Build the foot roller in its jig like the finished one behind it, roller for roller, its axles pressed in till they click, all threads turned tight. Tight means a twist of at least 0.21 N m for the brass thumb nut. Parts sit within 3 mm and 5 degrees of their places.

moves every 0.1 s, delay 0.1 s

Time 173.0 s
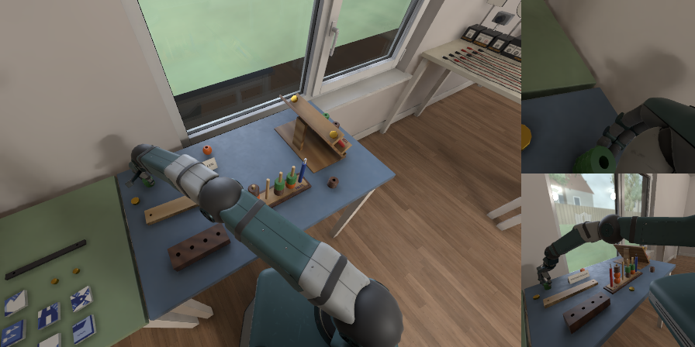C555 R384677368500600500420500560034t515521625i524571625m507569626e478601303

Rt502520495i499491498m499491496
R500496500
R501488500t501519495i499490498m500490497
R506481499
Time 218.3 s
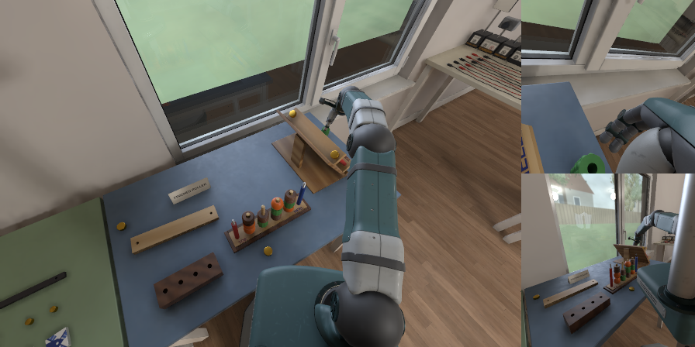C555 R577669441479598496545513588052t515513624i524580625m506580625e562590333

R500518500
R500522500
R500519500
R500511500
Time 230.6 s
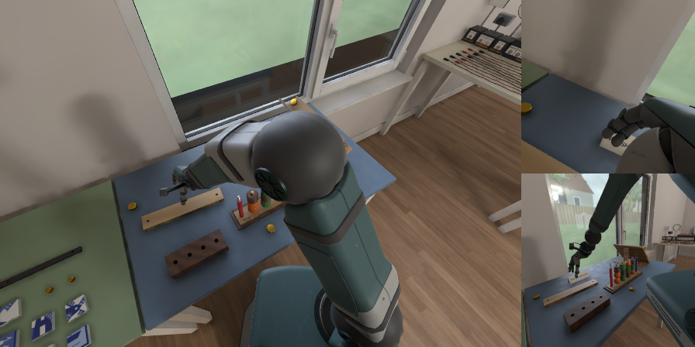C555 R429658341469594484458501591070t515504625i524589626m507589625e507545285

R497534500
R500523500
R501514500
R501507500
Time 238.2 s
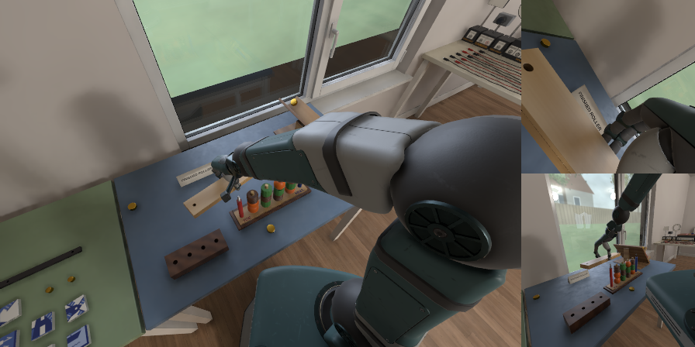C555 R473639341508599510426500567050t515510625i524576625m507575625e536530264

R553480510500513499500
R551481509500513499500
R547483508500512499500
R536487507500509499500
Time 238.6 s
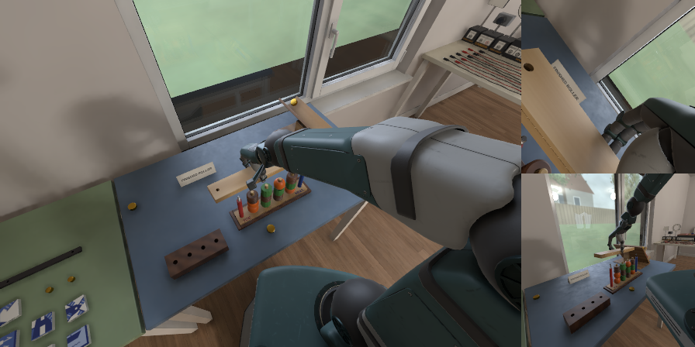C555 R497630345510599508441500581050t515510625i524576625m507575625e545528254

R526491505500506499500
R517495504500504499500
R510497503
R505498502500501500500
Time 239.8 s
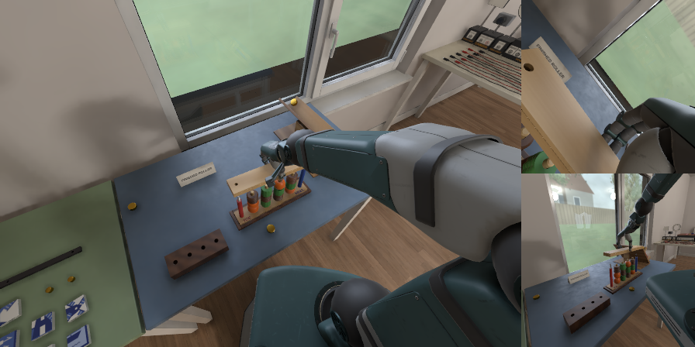C555 R509632347513599509446499584050t515510625i524576625m507575625e545528253

R499517499501499499500
R500509500
hold
R500499500500500500500
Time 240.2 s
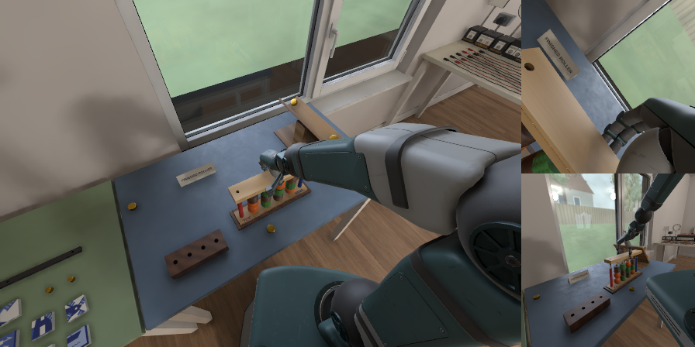C555 R508640347514598511444499583050t516510625i524576625m507575625e543528258

hold
hold
R500501500501499500500
R500504500502499500500
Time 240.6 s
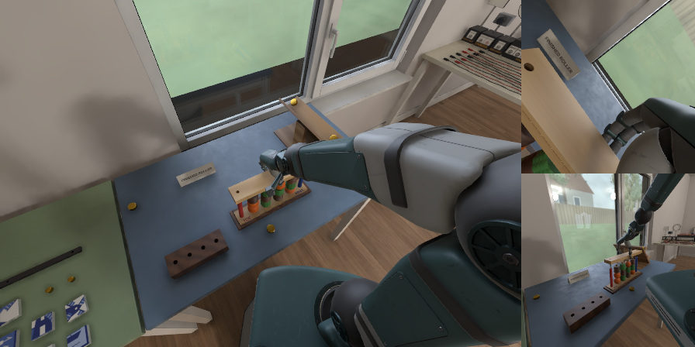C555 R508640347514598511444499583050t516510625i524576625m507575625e543528258

R499505500502499500500
R500505500
R500505500
R500505500
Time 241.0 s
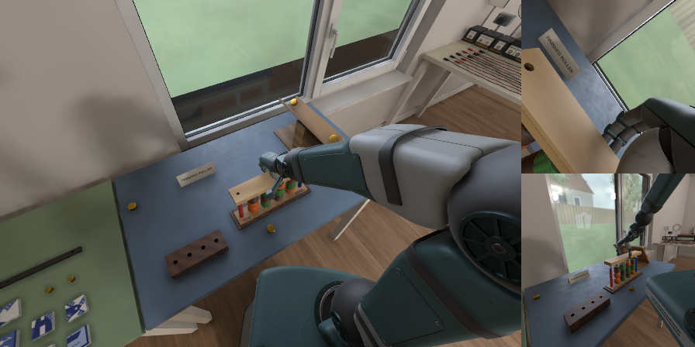C555 R508642347514598513443497582050t516510625i524576625m507575625e543529260

R500503500
hold
hold
hold
R500503500
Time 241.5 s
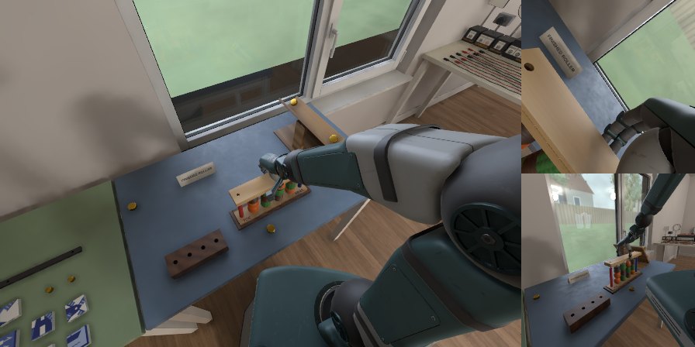C555 R508643347514598513443497582050t516510625i524576625m507575625e542529261

R500506500
R500508500
R500508500
R500508499
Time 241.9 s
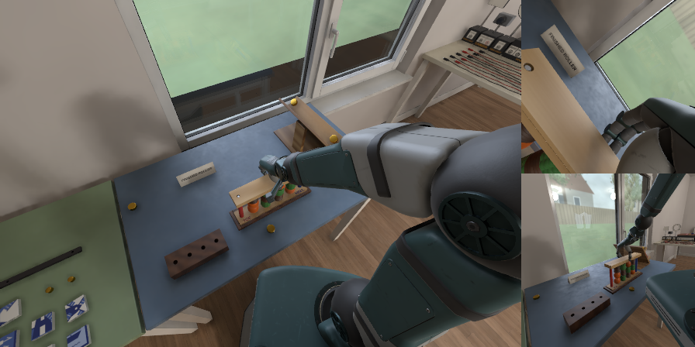C555 R508646348514598513443497582050t516510625i524576625m507575625e541529263

R500507499
R500504500
hold
hold
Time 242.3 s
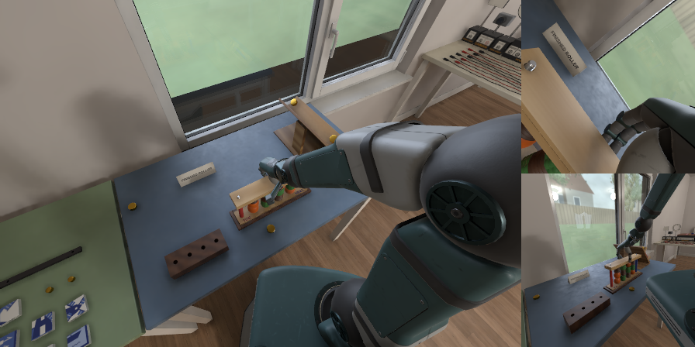C555 R508648348514598513443497582050t515510625i524576625m507575625e541529266

Rt502519498i499490498m499493498
R501499500t500501500i500500501m500499500
R501494500t500498500i500502500m500502500
R500489500t500496500i500504500m500504500
R500484499t500494500i500509500m500509500
R499482499t500497499i500509499m500509500
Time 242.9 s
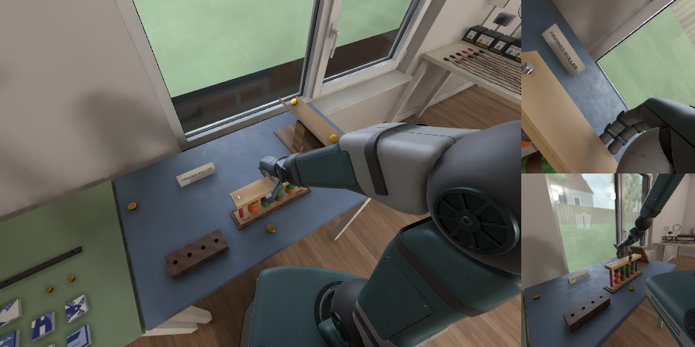C555 R508646348514598513443497582055t515507625i524578626m507577625e541529263

R496483500500499500500t500501499i500505499m500506500
R490485500500498500500t500504500
R477490499499495501500
R463495498498493501500
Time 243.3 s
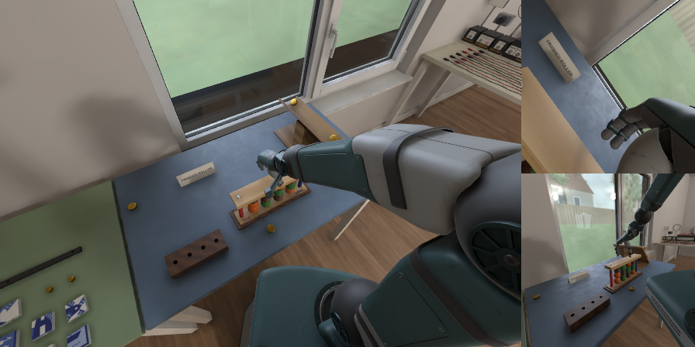C555 R507640347514598514442497582065t516506624i524586625m507585625e543528258

R451500498498491502500
R445503497499490502500
R443504497499490502500
R442506496498491502500
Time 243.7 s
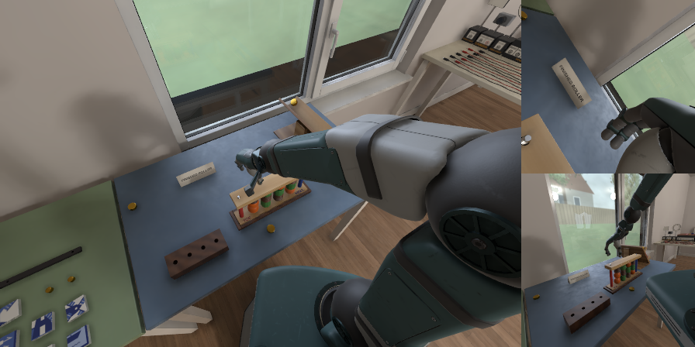C555 R488638347511599513432498574062t516508624i524586625m507585625e539529263

R441508496498492502500
R442509496498493502500
R442509495498493502500
R442510495498493502500
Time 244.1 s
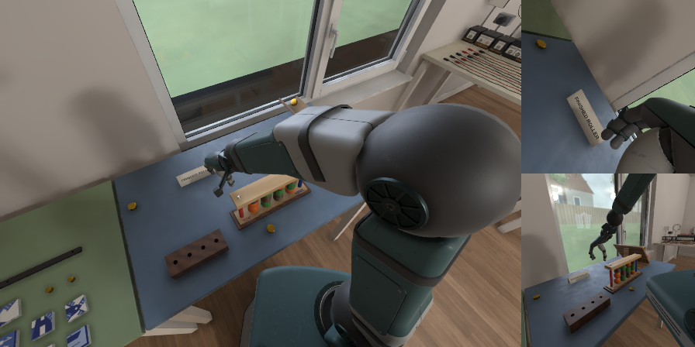C555 R465641346507599511424498565062t516508624i524586625m507585625e529532272

R442511496498494502500
R442511496498495502500
R443512496498495502500
R443512496499496502500
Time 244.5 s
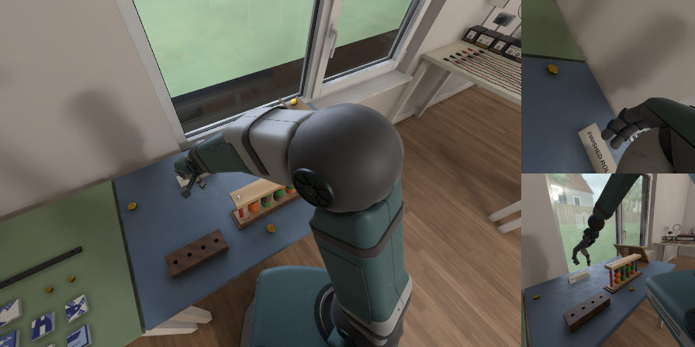C555 R441645344505600508419499558062t516508624i524586625m507585625e516538280

R444513496498496502500
R444514496498497502500
R444515496498497502500
R444516497498497502500
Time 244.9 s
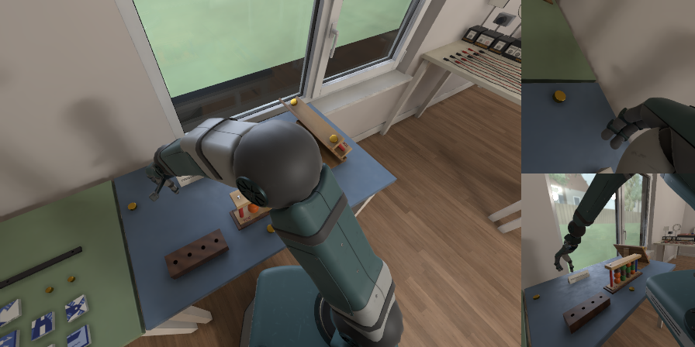C555 R418651343503600505415500553062t516508624i524586625m507585625e501548285

R446517497499497502500
R446519497498498502500
R448522497498498501500
R451524498
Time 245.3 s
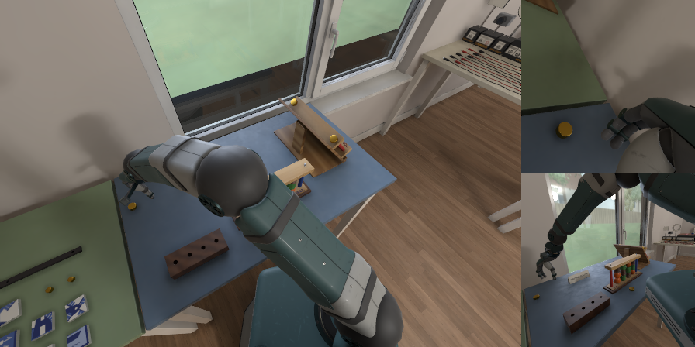C555 R395658342501600502413500550062t516508624i524586625m507585625e487563289

R460525498499499502500
R472524499
R486522499
R495520500
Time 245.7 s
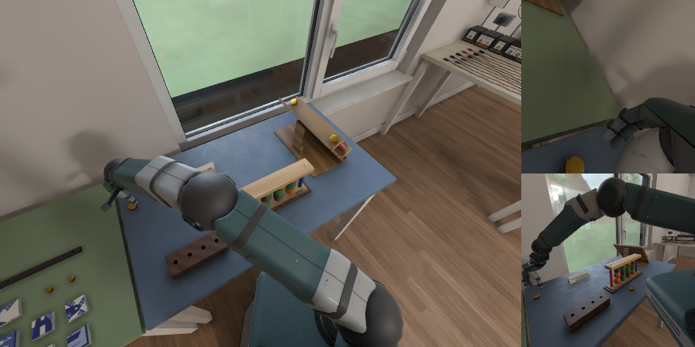C555 R378668341501600500412501548062t516508624i524586625m507585625e477581291

R499514500
R500508500500500500500
hold
hold
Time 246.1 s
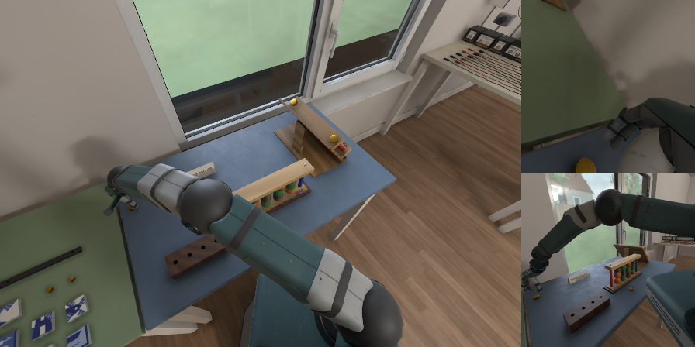C555 R377674341500600500412500548062t516508624i524586625m507585625e475586291

hold
R500509500t500505500i500494500m500495500
R500518500
R500522500i500494500m500495500
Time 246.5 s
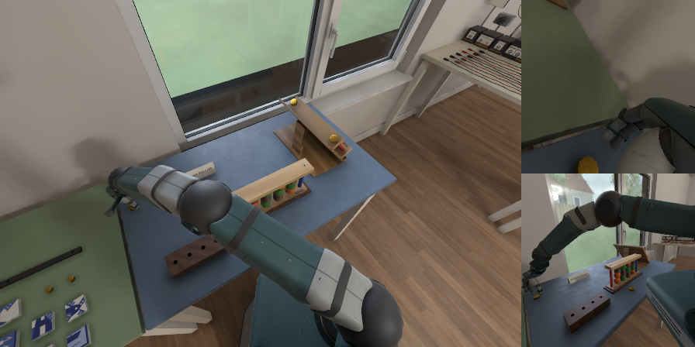C555 R376675341500600500412500548061t516509624i524585625m507585625e474587291

R500517500t499504500i500496500m500495500
R501510500t499499500i500500501m500500501
Rt500508499i499496500m500497499
Rt501519497i499490499m499492498
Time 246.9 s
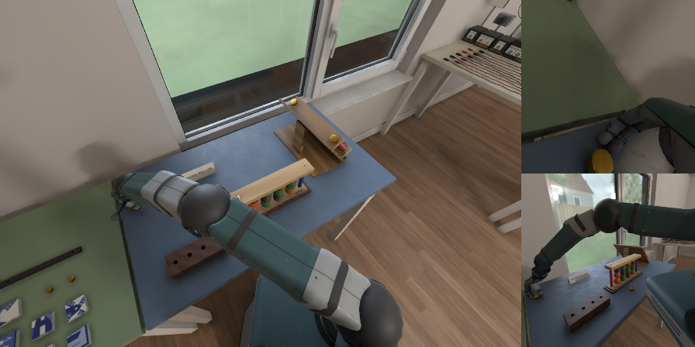C555 R376683341500600500412500548050t515513624i524579625m507579625e473591292

Rt502530493i498484497m499486496
Rt500501501i500496501m500497501
Rt499491502i501503501m501499502
Rt500495502i500501501m500503502
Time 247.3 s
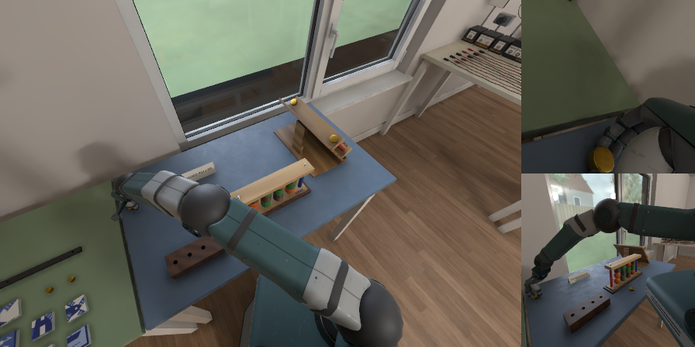C555 R377683341500600500412500548027t515528623i523570625m506570624e473591292

Rt501510498i500495499m500496499
Rt502519495i499491498m500493497
Rt501518495i499491498m500491497
Rt501514496i499491498
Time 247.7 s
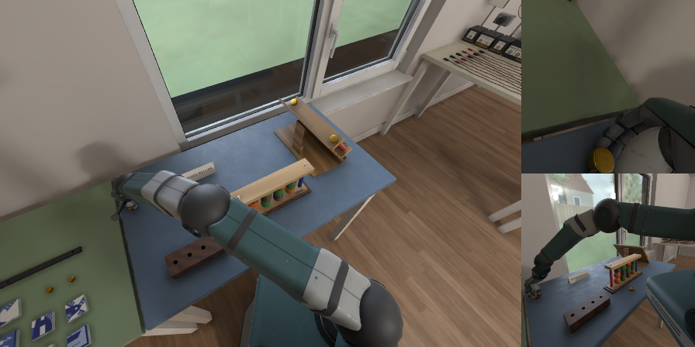C555 R377683341500600500412500548023t516531623i524569625m506569624e473591292

hold
R500499500i499491498m500493499
R501492500t501514496i499491498
R503485500
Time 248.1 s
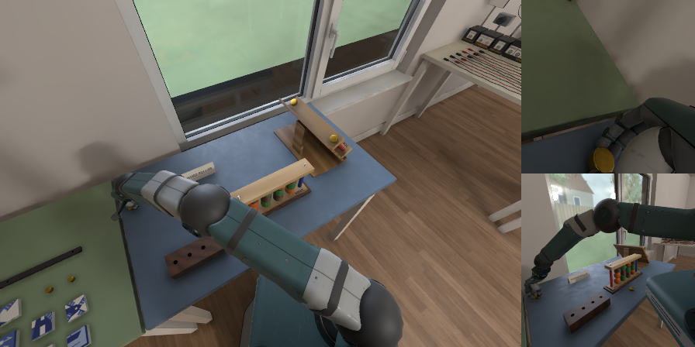C555 R377682341500600500412500548022t516531623i524568625m506568624e473591292

R513479502500501500500
R525477504500502500500
R537473507500504500500
R545473508500505500500
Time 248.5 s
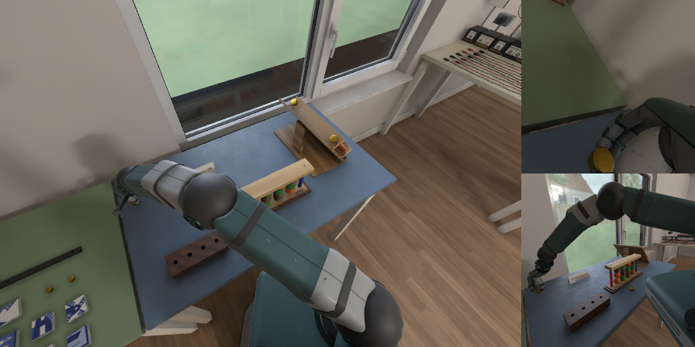C555 R384674342500600500413500550022t515531623i524568625m507568625e477582292

R550474509500505500500
R552476509500506499500
R553477510499506499500
R553477510499507499500
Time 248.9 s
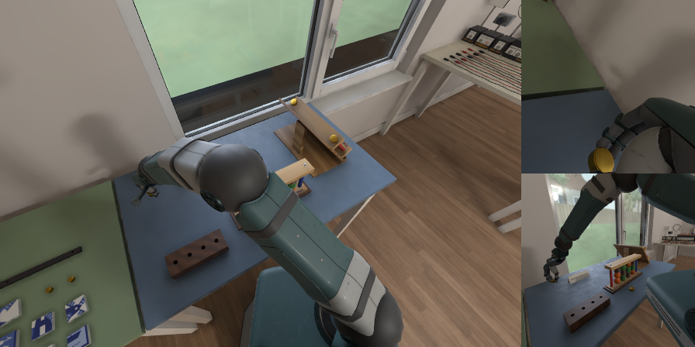C555 R404663346499600500418499557022t515531623i524568625m507568625e489563291

R553477510500507499500
R553478510500507499500
R554479511500508499500
R554479511500508499500
